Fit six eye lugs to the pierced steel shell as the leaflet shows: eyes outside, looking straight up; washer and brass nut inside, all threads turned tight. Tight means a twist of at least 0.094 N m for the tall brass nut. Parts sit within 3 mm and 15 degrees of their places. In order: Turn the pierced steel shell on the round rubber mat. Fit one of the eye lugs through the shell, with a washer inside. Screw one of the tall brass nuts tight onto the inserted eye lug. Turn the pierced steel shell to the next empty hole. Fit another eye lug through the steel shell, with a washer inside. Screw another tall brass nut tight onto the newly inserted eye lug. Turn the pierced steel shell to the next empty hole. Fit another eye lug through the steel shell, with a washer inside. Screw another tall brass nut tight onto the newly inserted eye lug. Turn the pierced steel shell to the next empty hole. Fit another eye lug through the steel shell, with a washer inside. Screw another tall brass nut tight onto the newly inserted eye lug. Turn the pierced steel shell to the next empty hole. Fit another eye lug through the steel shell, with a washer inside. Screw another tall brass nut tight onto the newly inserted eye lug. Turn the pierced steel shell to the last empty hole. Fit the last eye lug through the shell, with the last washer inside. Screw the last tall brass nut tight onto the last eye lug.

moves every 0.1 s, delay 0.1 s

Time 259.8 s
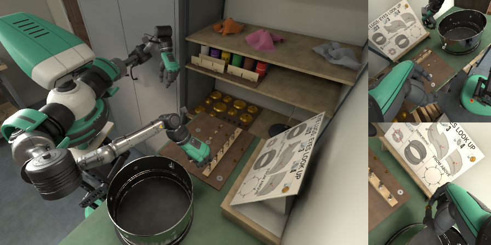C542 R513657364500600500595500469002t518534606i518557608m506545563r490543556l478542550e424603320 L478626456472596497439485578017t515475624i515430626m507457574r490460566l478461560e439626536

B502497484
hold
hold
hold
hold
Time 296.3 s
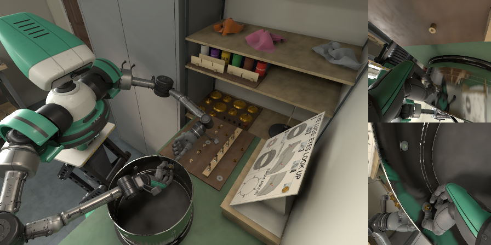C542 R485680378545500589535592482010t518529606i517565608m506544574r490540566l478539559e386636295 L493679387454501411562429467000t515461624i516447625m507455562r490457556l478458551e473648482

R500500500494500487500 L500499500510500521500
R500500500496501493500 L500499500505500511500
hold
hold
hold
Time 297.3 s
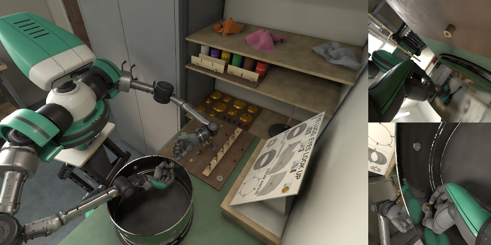C542 R486680378546500589551582474004t518533606i518561608m506544574r490540566l479539560e384639295 L493679387454500411580457459000t516461624i516447625m507455562r490457556l478458551e473650472

R500500500501500502500t500496500i500495500 L500500500498500497500
R500500500503500505500i500495500 L500500500496500492500
R500499500504500508500t500501499i500499499 L500500500493500486500
R500499501507500513500t501506498i501497497m500500498r500500498l500500498 L500499500488500479500
R499499501509500517500t501508497i501494496m500500497r500500497 L499499500485500473500e497495530
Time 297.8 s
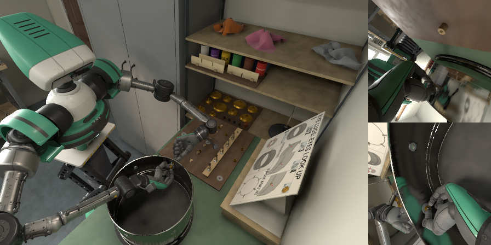C542 R486680378546500589543588478004t517531606i518557608m507544574r490540566l479539560e385637295 L494679387454500411572441463000t516461624i516447625m507455562r490457556l478458551e473650476

R499499501510500520500t501507497m500500497l500500497 L499499500482499467500
R500499501511499522500t500507497i502491495m500500497r500500497 L500500500480499463500
R500499501512499523500i502491495m500500497r500500497l501500498e511499503 L500500500479500462500
R500499501513500524500m500500497r500500497l501501498 L500499500479500461500
R500499501513500524500m500500497r500500497l501501498 L500499499479500461500e486502533
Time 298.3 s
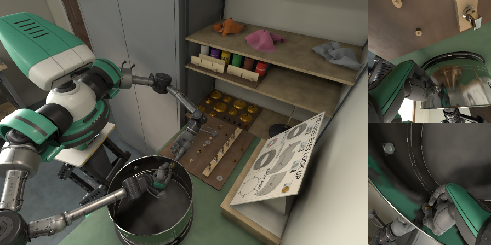C542 R485679378546500589507600496002t518534606i519558608m507544569r491540561l479540556e389635295 L493679387454499411521403490000t516461624i516447625m507455562r490457556l478458551e470649493

R500499501513500524500m500500497r500500497l500500498 L500500499479499462500t500487495i502511496
R500498501512500524500m500500497l500500498 L500500499479499462500
R501499502512500523500m500500497r499501498l500500498 L500499500479499462500
R501499502512500523500 L500499500479499462500
R500499501513500524500m500501498l500501499 L500499499479499462500
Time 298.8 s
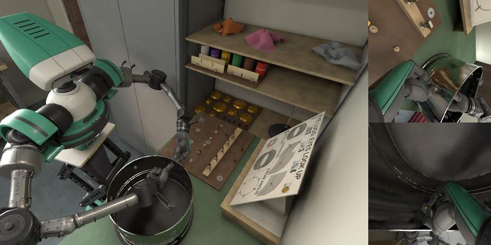C542 R485679378546500589466592518002t518534606i519558609m507544564r490540558l479540552e395637297 L494679387454500411453415525000t516460624i516446625m507455562r490457556l478458551e461652508

R500500502513499524500 L500499499479500462500
R501500501512499523500t500505498r500501499l500501499e516504508 L499499499479500462500
R500500501511500522500 L500499498480499465500
R500499502510500520500 L501499499481499469500
R500500502508500515500r500502499 L501499499485499476500
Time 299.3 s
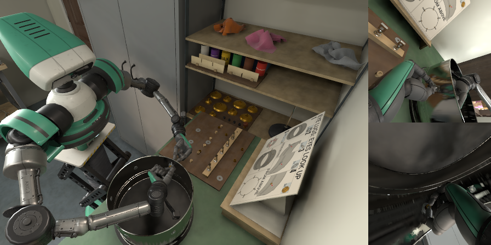C542 R485678378546500589433565535002t518534606i519558609m507545563r490541557l478542551e402639301 L494679387454501411414475545000t516461624i516446625m507455562r490457556l478458551e449668511

R500500502506500511500e505511506 L501499500489499482500
L501499500493500490500
L500499500497500497500
hold
hold
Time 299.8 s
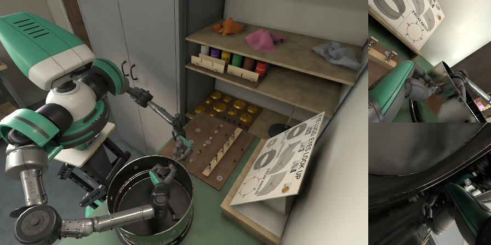C542 R486678378546499589425553539002t518534606i519558608m507545563r490543556l478542551e404643303 L494679387454501411411500546000t516461624i516447625m507455562r490457556l478458551e438682504

R499501501t499504498i501493496 L500499500500500502500
R499501501499499499500t500501500i500498499 L500499500501500505500
R499501501497500495500t500499500i500501500 L500499500504501509500
R499501500495500491500t500498500i500502500 L499499499508501515500
R499501500492500485500t500497500i500503500 L498499499513501523500e534456520
